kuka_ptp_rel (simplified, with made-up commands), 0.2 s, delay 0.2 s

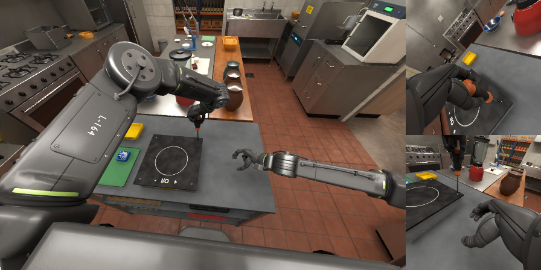R joints 67 63 -105 122 28 -24 88, 419 -116 173, -13 51 -85, 97 25 1, 44, tips 12 11 104, 20 67 105, 5 68 105, -8 34 55, -18 33 50. L joints 106 -3 -137 69 99 -81 139, 582 80 253, 1 0 -100, -26 -97 0, 26, tips 13 -18 105, 20 -57 105, 6 -57 105, -9 -36 47, -18 -35 43. Torso joints 917. Base. Head 6 51. Camera 130 6 720, 62 6 -78, 10 -99 0

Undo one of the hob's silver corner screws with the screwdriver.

R: PTP_REL {A1 -0.06, A2 0.02, A3 0.05, A4 0.08, A5 -0.10, A6 -0.07, A7 0.06}
R: GRIP(44.3)
L: PTP_REL {A1 1.44, A2 0.52, A3 0.14, A4 2.20, A5 -1.01, A6 0.47, A7 -0.97}
L: GRIP(10.8)
